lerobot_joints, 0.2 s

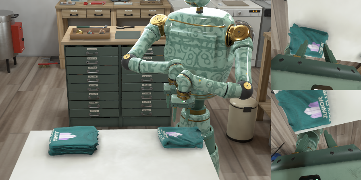R joints 63 11 -85 108 102 -121 100, 323 15 943, 0 0 -100, 57 -82 0, 51. L joints 49 25 -56 101 96 -127 -42, 439 114 939, 4 -6 -100, 58 -81 7, 50. Torso joints 406. Base. Camera 1988 866 1803, -77 -51 -38, -55 83 1
{"right_j1.pos": 62.8, "right_j2.pos": 11.1, "right_j3.pos": -84.6, "right_j4.pos": 107.8, "right_j5.pos": 101.9, "right_j6.pos": -121.2, "right_j7.pos": 99.7, "right_grip.pos": 46, "left_j1.pos": 48.6, "left_j2.pos": 25.3, "left_j3.pos": -56.1, "left_j4.pos": 101.3, "left_j5.pos": 96.0, "left_j6.pos": -126.7, "left_j7.pos": -41.7, "left_grip.pos": 46, "t1.pos": 405.6, "forward.pos": 0.0, "left.pos": 0.0, "turn_left.pos": 0.0}

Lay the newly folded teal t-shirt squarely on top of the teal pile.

{"right_j1.pos": 62.8, "right_j2.pos": 11.0, "right_j3.pos": -84.6, "right_j4.pos": 107.9, "right_j5.pos": 101.9, "right_j6.pos": -121.3, "right_j7.pos": 99.9, "right_grip.pos": 46, "left_j1.pos": 48.6, "left_j2.pos": 25.4, "left_j3.pos": -56.1, "left_j4.pos": 101.5, "left_j5.pos": 96.0, "left_j6.pos": -126.7, "left_j7.pos": -41.6, "left_grip.pos": 46, "t1.pos": 405.6, "forward.pos": 21.6, "left.pos": -31.9, "turn_left.pos": 0.0}
